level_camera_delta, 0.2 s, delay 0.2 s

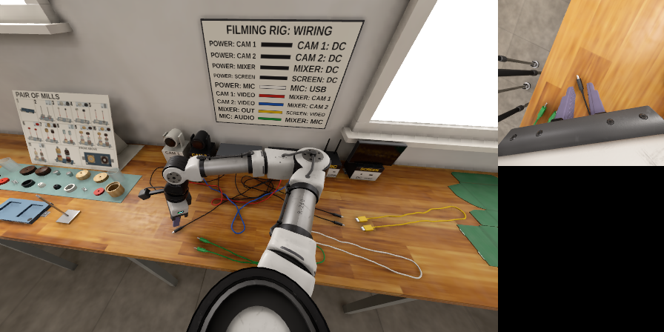R -261 544 287, -28 95 -17, -52 0 86, 23. Base. Camera 1461, 0 70 72, 100 0 0

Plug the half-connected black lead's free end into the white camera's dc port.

R498543495500493500500 B500500500
